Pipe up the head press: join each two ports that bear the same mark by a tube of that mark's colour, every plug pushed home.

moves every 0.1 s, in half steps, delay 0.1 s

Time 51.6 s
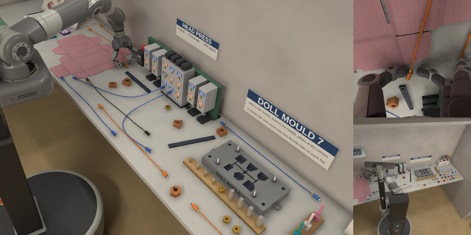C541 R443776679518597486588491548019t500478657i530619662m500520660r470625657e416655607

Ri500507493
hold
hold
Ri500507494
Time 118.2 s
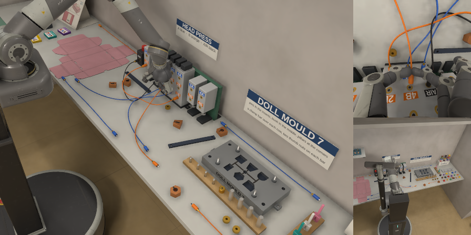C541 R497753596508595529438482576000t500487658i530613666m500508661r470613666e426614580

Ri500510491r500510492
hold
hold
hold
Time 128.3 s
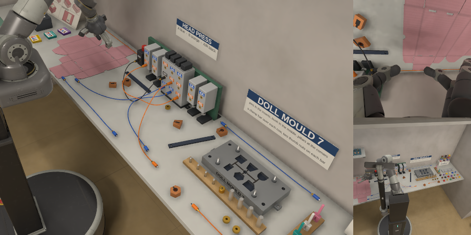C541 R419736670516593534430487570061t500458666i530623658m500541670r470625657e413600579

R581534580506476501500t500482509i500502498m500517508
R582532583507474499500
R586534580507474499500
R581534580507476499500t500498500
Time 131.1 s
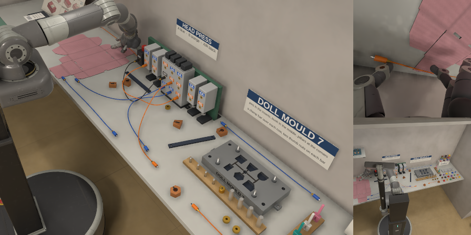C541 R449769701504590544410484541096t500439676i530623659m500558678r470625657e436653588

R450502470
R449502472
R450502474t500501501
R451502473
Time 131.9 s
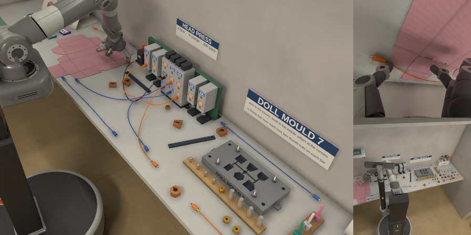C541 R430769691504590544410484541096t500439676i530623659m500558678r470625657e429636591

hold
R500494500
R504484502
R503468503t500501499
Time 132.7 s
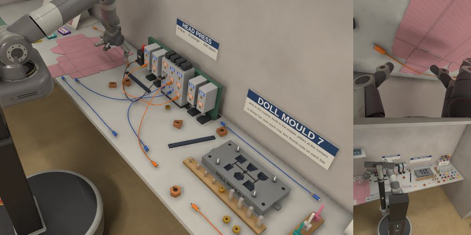C541 R429757690503590544410483541095t500440676i530623659m500558678r470625657e430629587

hold
hold
hold
R501498492499518502500t500504500i500502498m500495500
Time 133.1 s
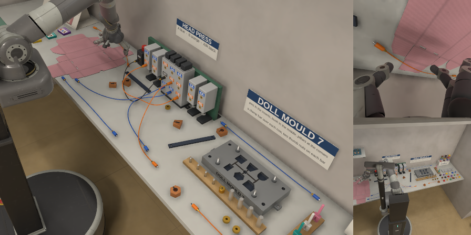C541 R429756691503590544410483541096t500439676i530623659m500558678r470625657e430628586

R502496486497536503500t500512500m500487499
R501492483495548502500m500487498
R502492479495556502500m500487493e436462534
R503492477494560504500t500509493m500486483e443470528
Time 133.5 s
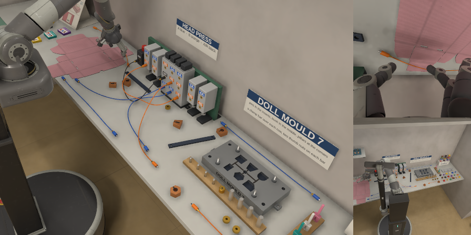C541 R430755687515591539430482569073t500449676i530622659m500545675r470625657e418620593

R504492476493562506500t500511488m500488485e450480525
R503492477496562505500t500512484m500490489e461486520
R503492477496562505500t500512487m500491497e469492517
R505494478495564507500m500496499e476498516
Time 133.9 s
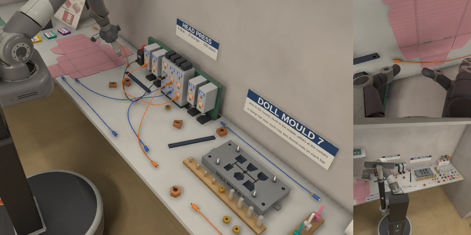C541 R431753681527593525471483594045t500462662i530622659m500531660r470625657e409616597

R505494478497562507500t500505496m500495500
R507496479498562506500t500503499m500498500
R509496480499562506500t500503500
R510496482501560507500t500496504i500502498m500496498r500499501
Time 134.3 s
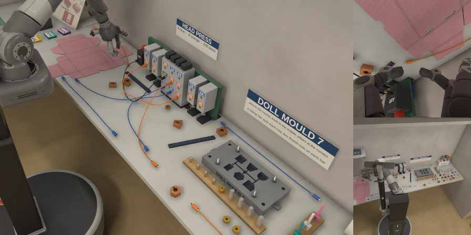C541 R433752676530595510519484597035t500468657i530622659m500527660r470625657e406617600

R512498481501560507500t500503501i500504497m500499500r500500501
R519504486501560507500
R525510493502556505500i500503497m500501501
R531520504500546504500i500501499
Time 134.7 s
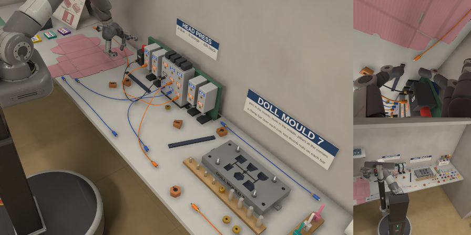C541 R437753673527596498561484578032t500470658i530625657m500525660r470625657e406620602

R536526513501532503500m500501500
R524520510502516501500
hold
hold
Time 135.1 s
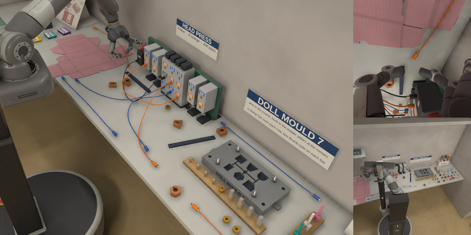C541 R441757675525597495572485567032t500471658i530625657m500526660r470624657e408627604

hold
R513530514500500500500
R524560530e515574521
R522572529
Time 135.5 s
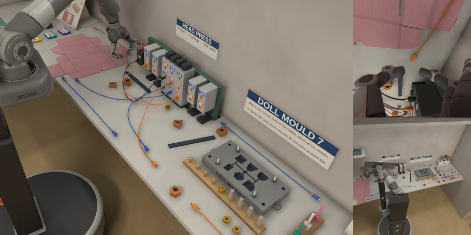C541 R444763678525597495572485567032t500471658i530625657m500526660r470624657e409635606

R515564521
R506550511
R501538507
R502524505
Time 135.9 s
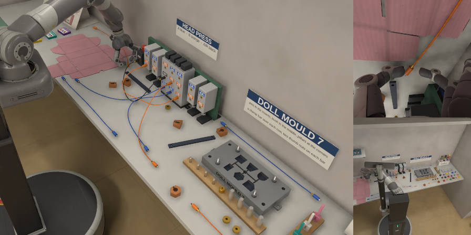C541 R446775681525597494572485567032t500471658i530625657m500526660r470624657e409647610

R502512501
R501510498
hold
hold
Rt500499502
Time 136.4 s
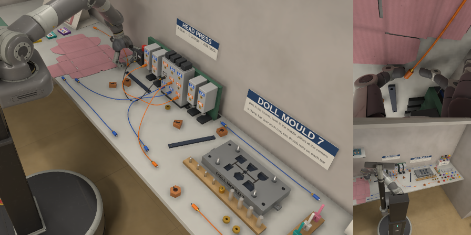C541 R446776681525597495572485567030t500472656i530625657m500526660r470624657e410648610

Rt500502502m500496500
Rt500503502m500495500
hold
Rt500503501m500495500
Rm500495500
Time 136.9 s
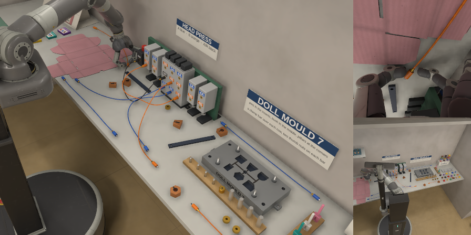C541 R446776681525597495572485567022t500476656i530625657m500521660r470624657e410648610

R502506501m500495500
Rt500502502m500495500
Rt500503502m500495500
Rm500495500
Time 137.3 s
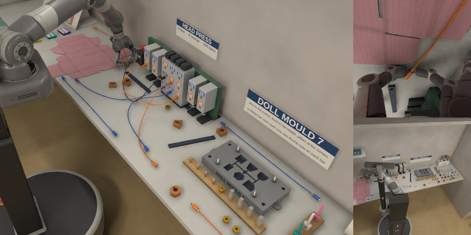C541 R446776681525597495572485567014t500478657i530625657m500515660r470624657e410648610

Rt500503501m500495500
Rt500503501m500495500
Rt500503501m500495500
Rt500499501m500499500
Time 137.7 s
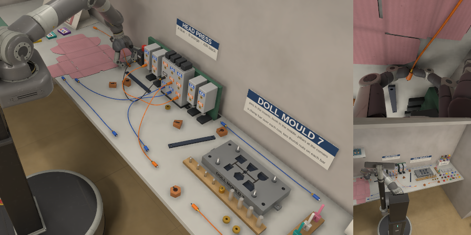C541 R446776681525597495572485567006t500481657i530625657m500511661r470624657e410648610

Rt500506497i500496503m500487492r500498502
Rt500514492i500493506m500476482r500494505
Rt500520487i500493506m500468473r500493506
Rt500521488i500492506m500471477r500492506
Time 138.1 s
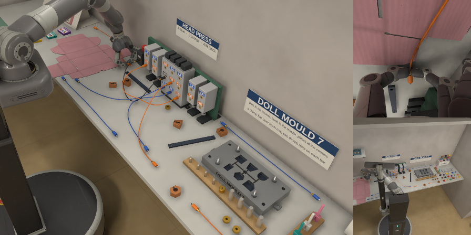C541 R446776681525597495572485567000t500484655i530619661m500506657r470620661e410648610

Rt500518490i500492506m500474481r500492506
Rt500516492i500492506m500476484r500492506
Rt500514493i500492505m500478486r500492505
Rt500513494i500492505m500479487r500492505
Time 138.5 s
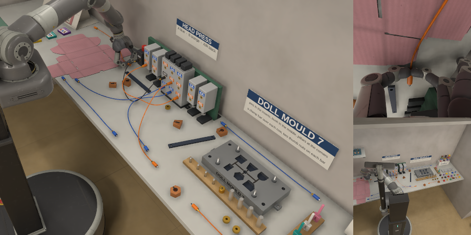C541 R446776681525597495572485567000t500485656i530610668m500506659r470611668e410648610

Rt500514493m500478486r500495503
Ri500495503m500477485r500495503
Rt500515492m500477484
Rt500516491m500476483
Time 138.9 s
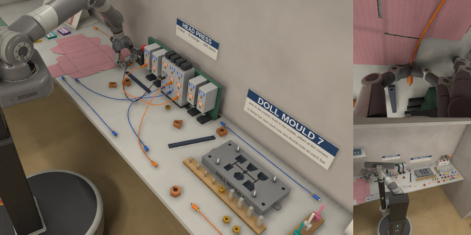C541 R446776681525597495572485567000t500485657i530604672m500506660r470604672e410648610

Rm500475482r500498501
hold
Rt500517490i500498501m500474480r500498501
R501502498
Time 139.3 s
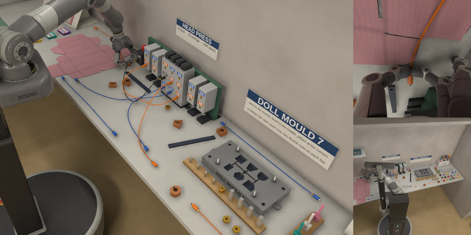C541 R446776681525597495572485567000t500485657i530603672m500506660r470602673e410648610

R500486496500498500500t500518489i500498501m500472479r500498501
R499464493501494498500
R492432483500484496500i500496502m500473479r500496502
R487416475500478496500t500515491i500493504m500477483r500493503
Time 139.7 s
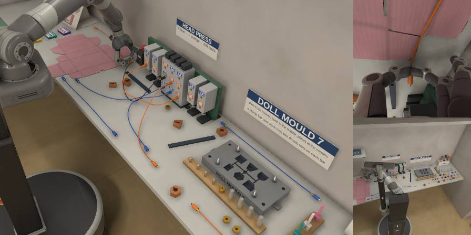C541 R445768680527596497568483572000t500486658i530601673m500506660r470601674e409638608

R491442481499484497500t500512493i500492504m500481487r500493503
R498480490t500510495i500497501m500484490r500497501
Ri500503498m500483489r500504498
Rt500511494r500504498
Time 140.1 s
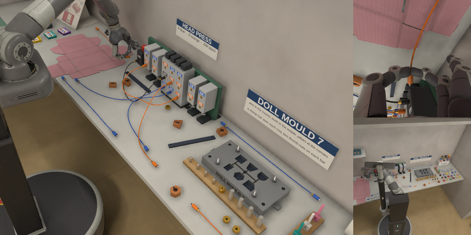C541 R444761677528596499562483576000t500486658i530595676m500506661r470595676e408630605

Rt500512493i500502499m500482488r500502499
R499492497i500499501r500498501
R490456483499492497500i500497501
R481412464498484495500e487410460
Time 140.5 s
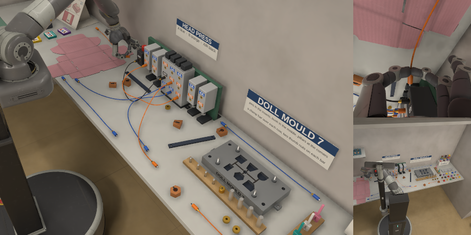C541 R443757676529596499560483578000t500486658i530597675m500506661r470597675e408626603

R474388454499482493500t500513492i500498501m500480486r500498501e479394448
R475390452497482492500m500478485e471398444
R476394455497482492500t500514491i500501500m500477484r500501500
R475392457497482492500t500515491i500503499r500503499
